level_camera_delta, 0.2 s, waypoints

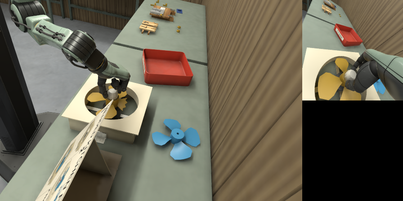R -69 531 610, -1 100 0, 80 0 61, 24, tips 20 26 149, 20 85 150, 8 54 76, -13 52 67. Camera 657, 10 67 74, 99 -15 0

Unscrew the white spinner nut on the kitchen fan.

R499500501500572499505t500497500i499504500m500499511r500497511
